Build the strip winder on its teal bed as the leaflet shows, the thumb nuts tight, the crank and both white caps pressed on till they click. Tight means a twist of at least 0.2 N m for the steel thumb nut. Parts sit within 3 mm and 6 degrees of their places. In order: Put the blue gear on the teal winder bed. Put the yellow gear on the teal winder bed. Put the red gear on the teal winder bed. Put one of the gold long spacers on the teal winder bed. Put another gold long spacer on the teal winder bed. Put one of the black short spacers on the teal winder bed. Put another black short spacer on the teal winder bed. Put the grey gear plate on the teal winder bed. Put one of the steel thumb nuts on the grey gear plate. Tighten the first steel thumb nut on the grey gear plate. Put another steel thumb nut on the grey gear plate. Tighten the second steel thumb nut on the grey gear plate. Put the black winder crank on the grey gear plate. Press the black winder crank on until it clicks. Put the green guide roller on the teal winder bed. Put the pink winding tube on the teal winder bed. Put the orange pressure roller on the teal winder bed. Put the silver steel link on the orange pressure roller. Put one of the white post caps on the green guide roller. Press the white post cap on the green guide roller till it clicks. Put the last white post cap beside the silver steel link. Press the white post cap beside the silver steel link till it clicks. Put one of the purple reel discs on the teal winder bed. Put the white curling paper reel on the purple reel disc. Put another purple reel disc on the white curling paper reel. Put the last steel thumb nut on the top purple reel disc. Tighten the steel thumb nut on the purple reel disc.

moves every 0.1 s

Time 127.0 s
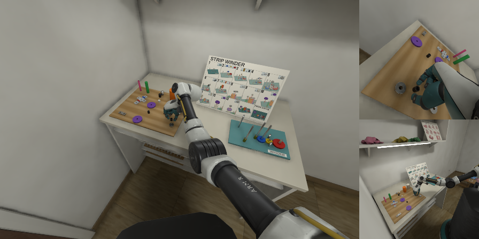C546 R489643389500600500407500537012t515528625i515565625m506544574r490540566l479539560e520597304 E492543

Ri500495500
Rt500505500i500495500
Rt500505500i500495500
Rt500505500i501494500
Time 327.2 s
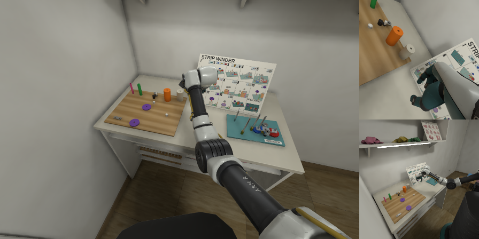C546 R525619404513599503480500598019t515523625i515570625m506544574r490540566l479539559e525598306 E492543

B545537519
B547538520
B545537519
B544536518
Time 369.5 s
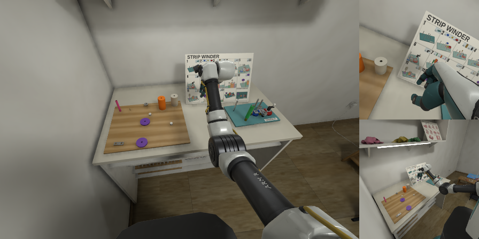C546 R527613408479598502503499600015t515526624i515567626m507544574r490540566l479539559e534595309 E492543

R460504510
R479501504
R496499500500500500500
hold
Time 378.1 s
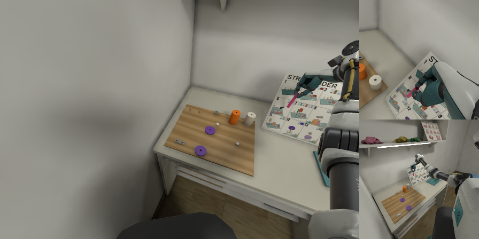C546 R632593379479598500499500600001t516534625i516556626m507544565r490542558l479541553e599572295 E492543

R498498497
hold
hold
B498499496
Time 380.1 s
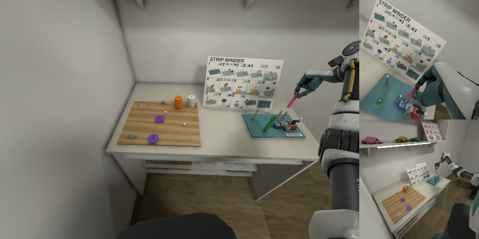C546 R632593379479598500499500600001t516534625i516556626m507544565r490542558l479541553e600573295 E492543

hold
hold
R501503496500501501500
R505508493
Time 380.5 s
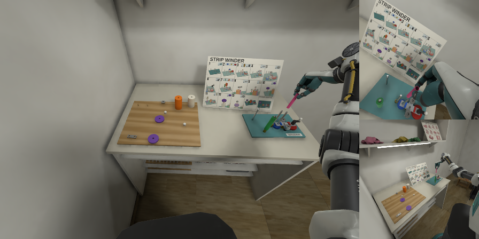C546 R633594378478598500500500600001t516534625i516556626m507544565r490542558l479541553e600573294 E492543

R505506493501501501500
hold
hold
hold
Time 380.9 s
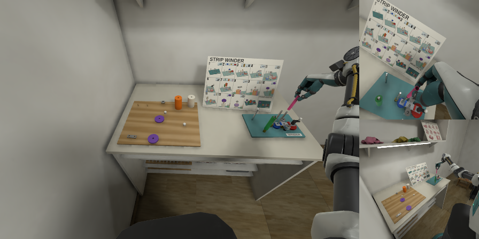C546 R634595378478597501500499600001t516534625i516556626m507544565r490542558l479541553e601574292 E492543

R497504498
R498509497
R499510497
R499507498
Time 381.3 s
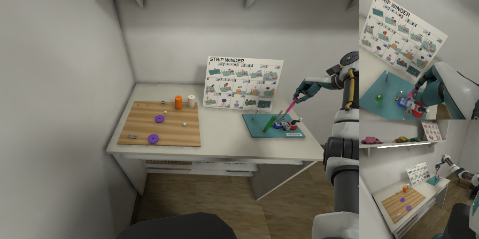C546 R634599378478598501500499600001t516534625i516556626m507544565r490542558l479541553e602576291 E492543

hold
R498500498
hold
hold
hold
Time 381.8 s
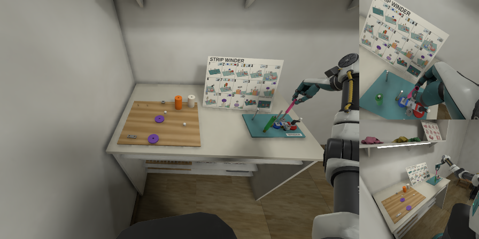C546 R634600378478597501500499600001t516534625i516556626m507544565r490542558l479541553e602577290 E492543

R499510498
R498523498
R498530498
R499529498
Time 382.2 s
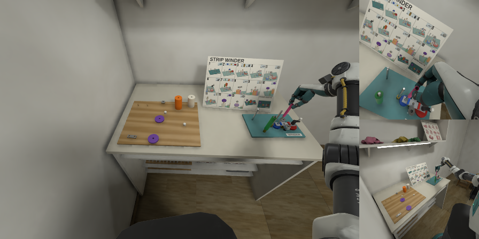C546 R634608378478597500500499600001t516534625i516556626m507544565r490542558l479541553e602580288 E492543

R499529498
R498527498
R498520498
R498512498
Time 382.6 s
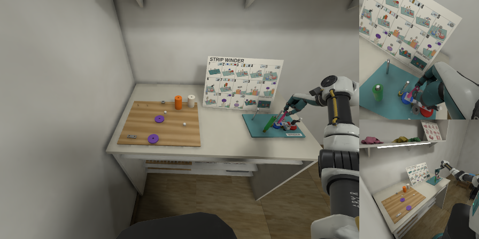C546 R634620378478597500500499600001t515534625i516556626m507544565r490542558l479541553e602584287 E492543

R498504498
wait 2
Rt501506498i501494498
Rt500502499i500498499
Rt500499500i500501500
Rt500497500i499503500
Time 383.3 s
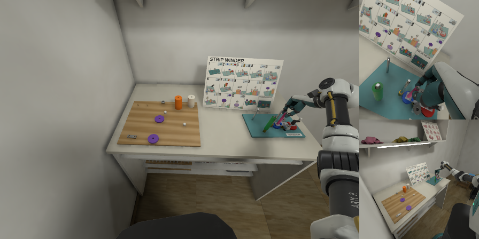C546 R634622378478598501500499600003t515533625i516557626m507544565r490542558l479541553e601584287 E492543

Rt500495500i499505500
Rt500484500i499518499m500500502r500500502l500498502
Rt500478500i499525499l500499504
Rt500483500i500520500m500499507r500499506
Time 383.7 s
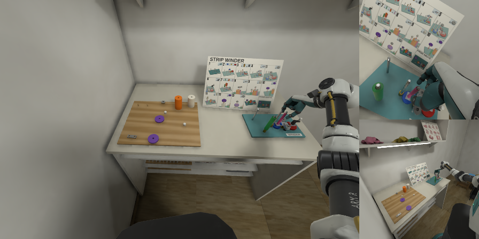C546 R634622378478597501500499600025t515519625i515573626m507544567r490542559l478540555e602584287 E492543

Rm499500506l500500503
Rt500498500i500502500m499500506r500499504
Rr500500502l500500502
Rr500500502
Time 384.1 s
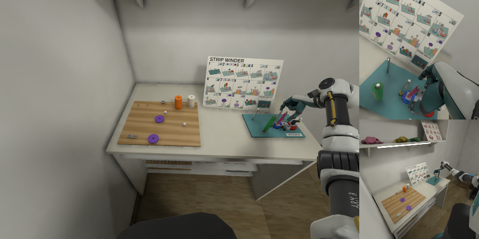C546 R634622378478597501500499600038t515511625i515583626m506544574r490541565l478540558e602584287 E492543

hold
Rl501499501
R499495498
R498482498
R496468499
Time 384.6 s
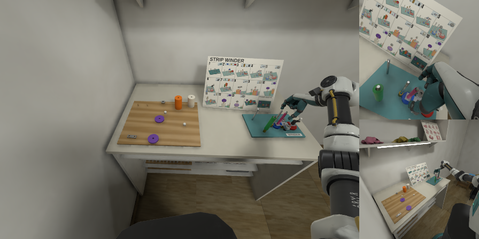C546 R633618378478597501500499600038t515511625i515583625m506544574r490540566l479539559e602584287 E492543

R487462501
R475467505501499500500
R462481509
R452494512501498500500
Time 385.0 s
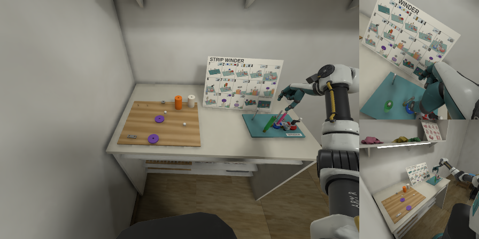C546 R622607381478598501499498600038t515511625i515583625m506544574r490540566l479539559e601584288 E492543

R448500513
R448501513502499500500
R447501514502499500500
R448502513501498500500
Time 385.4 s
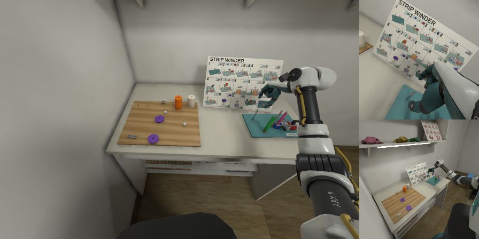C546 R601609387478598503497496600038t515511625i515583625m506544574r490540566l479539559e594593290 E492543

R447501514501498500500
R448501514502498500500
R447501514
R447501513502499500500
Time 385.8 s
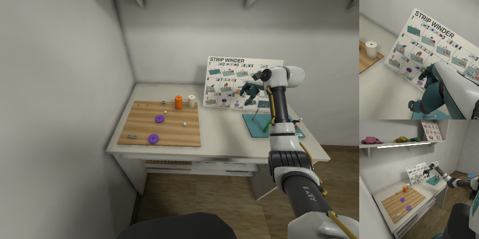C546 R579610393478597504495494600038t515511625i515583625m506544574r490540566l479539559e580599296 E492543

R448501513502499500500
R448502513502498500500
R448502514
R448502514501499500500
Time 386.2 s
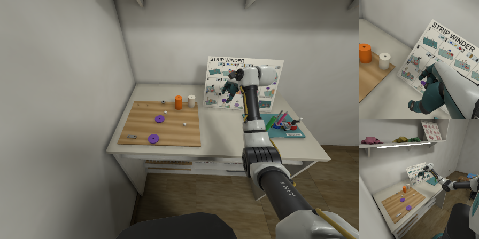C546 R558611400478597506493492599038t515511625i515583625m506544574r490540566l479539559e563602302 E492543

R448501513502499500500
R447501513502498500500
R448501514502498500500
R449501514
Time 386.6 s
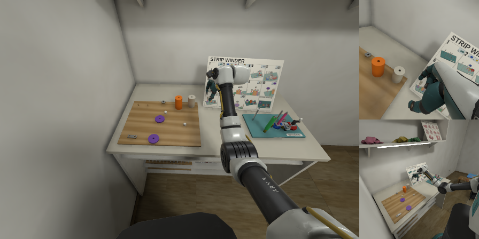C546 R536613406477597507490490599038t515511625i515583625m506544574r490540566l479539559e546601305 E492543

R448501513502499499500
R448501513502499499500
R447502513502498500500
R447501514
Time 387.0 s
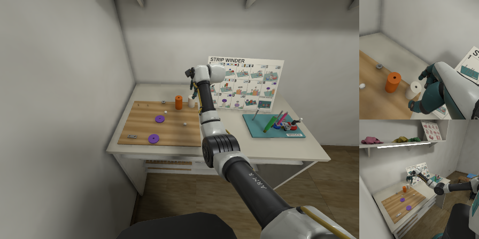C546 R515614412478597509488488599038t515511625i515583625m506544574r490540566l479539559e531596308 E492543

R447501514502499500500
R451501513502499500500
R469500507502499500500
R489499501
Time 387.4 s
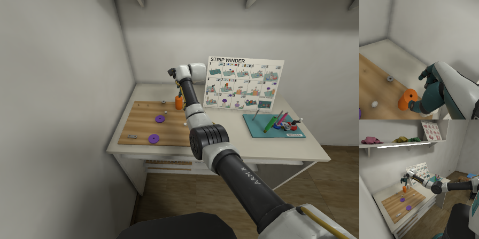C546 R499615417478597510487487598038t515511625i515583625m506544574r490540566l479539559e521587310 E492543

hold
hold
hold
R499498499
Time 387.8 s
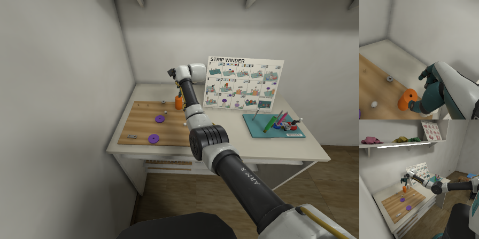C546 R499615417477597511487486598038t515511625i515583625m506544574r490540566l479539559e521587310 E492543

R499506499t500502500i500497500
R500519499t501506500i501493500m501500497r500500497l500500498
R500527498t500502500i500498500m501500500r500499500l501500500
R500524498t500499500i500502500m500500501r500500501l500500501
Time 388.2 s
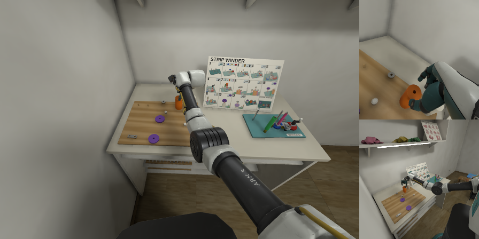C546 R499623417478597510487487598032t515514625i515579626m507544573r490540565l479539559e521589309 E492543

R500517499
R500512499
R499506498
hold
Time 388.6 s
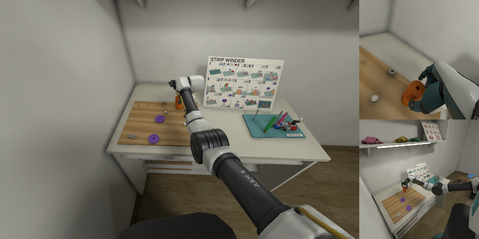C546 R499628417478597510487486598036t515512625i515582625m506544574r490540566l478539560e521590309 E492543

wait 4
R500498499
hold
hold
R500498499
hold
Rt500505500i500495500
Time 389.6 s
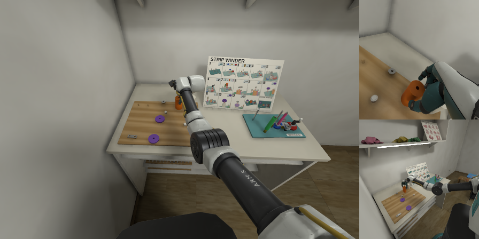C546 R500628417477597511487486598036t515512625i515582625m506544574r490540566l478539560e522590309 E492543

hold
Ri500495500
Rt500504500i500495500
Rt500504500i500495500
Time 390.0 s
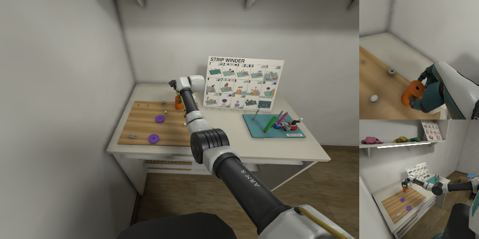C546 R500628417478597511487486598028t515517625i515575626m506544574r490540566l478539560e522590309 E492543

Rt500505500i500494500
Rt500499500i500497500
Rt500505499i500495499m500500499r500500499l501500499
Rt500510498i501492498m500500497r500500497l501500497
Rt501512498i501490498
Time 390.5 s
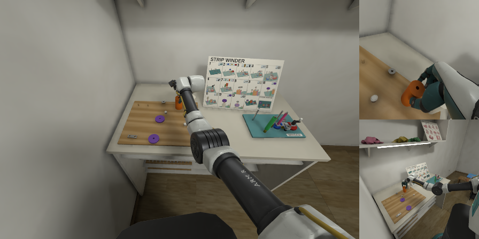C546 R500628417478597510487486598025t515518625i515573625m506544572r490540565l479539558e522590309 E492543

R499495498t501512498i501490498m500500497r500500497l501500497
R499482498m500500497r500500497l501500497
R500468499m500500497
R504458498m500500497r500500497l500500498
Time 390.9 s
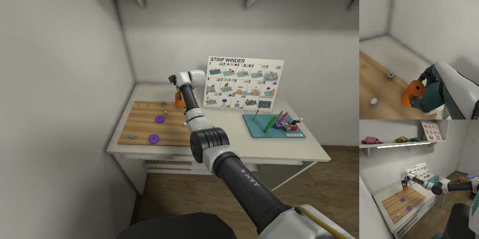C546 R500620417477597511487486598025t515519625i515573625m506544569r490540561l479539555e521589309 E492543

R510458495m500500497r500500497l500500498
R522463492
R533472488500499500500m500500497r500501497l500501498
R544481485
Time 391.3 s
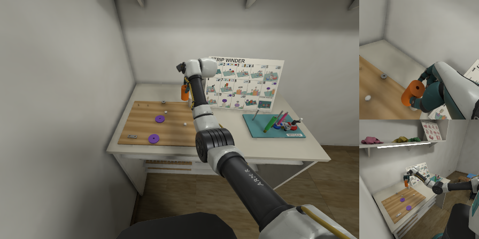C546 R511607414477597511487486598025t515519625i515573625m506544565r490540558l479540552e526590310 E492543

R548488484500498500500
R551492483m500501498r500501499l500501499
R551492483499498500500
R550492483499498500500
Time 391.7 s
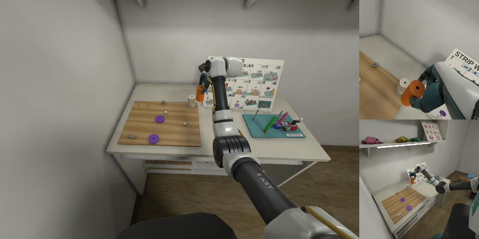C546 R532604407477597510484486598025t515519625i515573625m506545563r490541557l478541551e539597308 E492543

R549491483500498500500r499501499l500501499
R549492483500498500500
R551491483
R550492483500498500500
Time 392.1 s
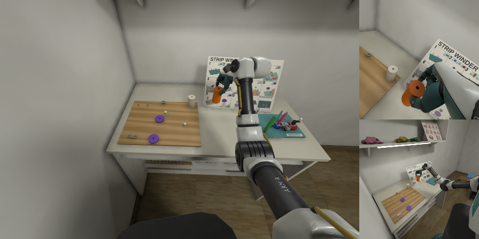C546 R553602400477597510482486597025t515519625i515573625m506545563r490542556l478542551e557599305 E492543

R550492483
R550492483499498500500
R550491483
R550491483500499500500
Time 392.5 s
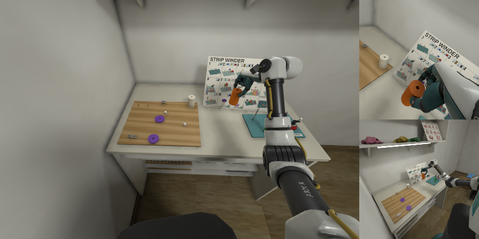C546 R574599394477597509480487597025t515519625i515573625m506545563r489542556l478542551e576597300 E492543

R549491483501499500500
R550491483500498500500
R550491483
R550491483500499500500
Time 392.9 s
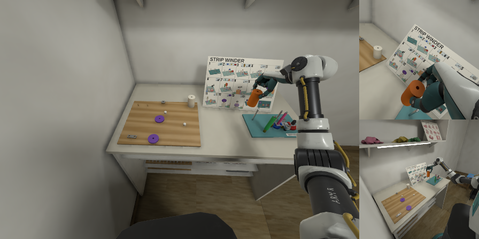C546 R595596387477597508478486597025t515519625i515573625m506545563r489542556l478542551e593591292 E492543

R549492483500499500500
R550491483500498500500
R549491483
R550491483500499500500
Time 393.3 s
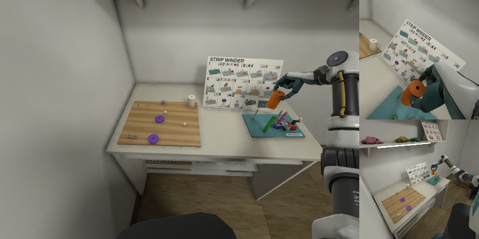C546 R616594381476597508476486596025t515519625i515573625m506545563r489542556l478542551e602582288 E492543

R546492484500499499500
R528494489
hold
R499498498
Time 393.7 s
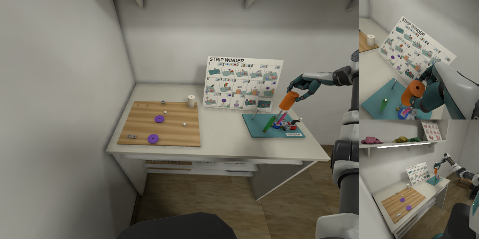C546 R626593378477597508475486596025t515519625i515573625m506545563r489542556l478542551e604575288 E492543

R498497499500500500500
hold
R498498498
hold
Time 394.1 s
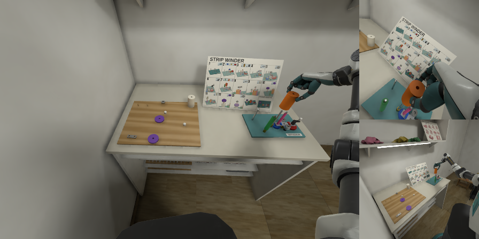C546 R626593378476597507475486596025t515519625i515573625m506545563r489542556l478542551e604575288 E492543

hold
hold
hold
hold
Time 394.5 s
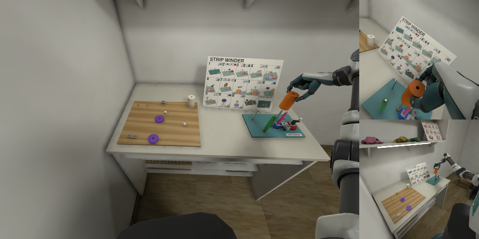C546 R626593378476597507475486596025t515519625i515573625m506545563r489542556l478542551e604575288 E492543

R498497497
hold
hold
hold
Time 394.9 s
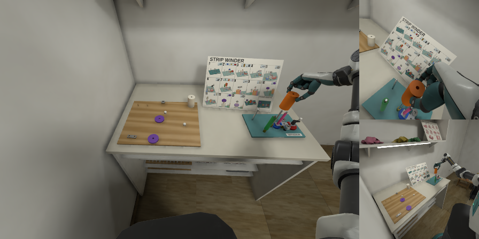C546 R626593377476597507475486596025t515519625i515573625m506545563r489542556l478542551e605576288 E492543

R499502498
R499506497500499500500
R499507497
R499505498
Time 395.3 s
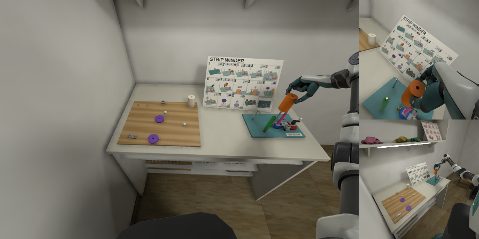C546 R626596377476597507474487596025t515519625i515573625m506545563r489542556l478542551e605576287 E492543

R499506498
R498506498
hold
R499499498
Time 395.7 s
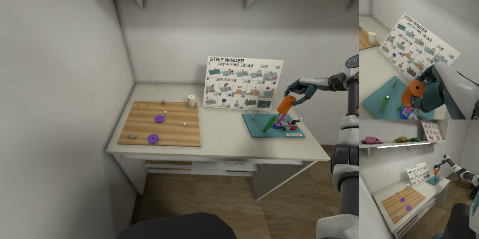C546 R626598377476597507474487596025t515519625i515573625m506545563r489542556l478542551e605577286 E492543

hold
hold
R498510498
R498524498
R499532498
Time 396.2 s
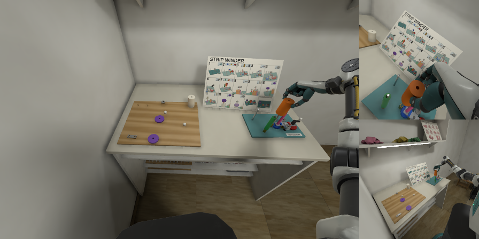C546 R626603377476597507474487596025t515519625i515573625m506545563r489542556l478542551e605579285 E492543

R499530498
R498529498t500511498i502489498r500501500
R498528498
R498521498
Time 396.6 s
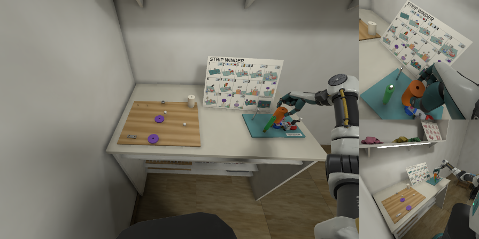C546 R626617377476597507474487596025t515519624i516573625m506545563r490543556l478542551e604584284 E492543

R499513498
R499504498
R498499498500500499500
hold
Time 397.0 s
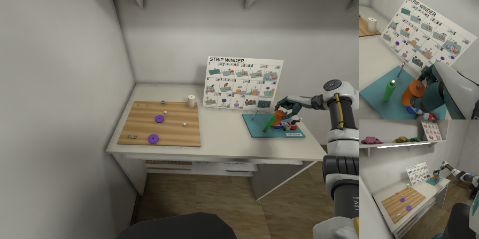C546 R626621377476597507474487596025t514519624i516573625m506545563r490543556l478542550e604585284 E492543

hold
R499498498
Rt501508499i500492499
Rt500503500i500497500
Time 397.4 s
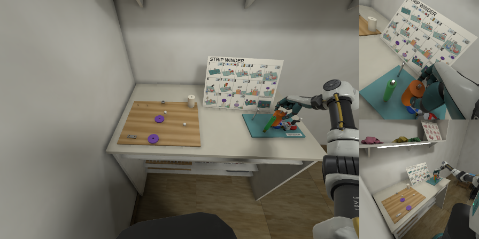C546 R627621377477597507474487596025t514519624i516573625m506545563r490543556l478542550e604585284 E492543

Rt500499500i500501500
Rt500497500i501503500
Rt500496500i500505500
hold
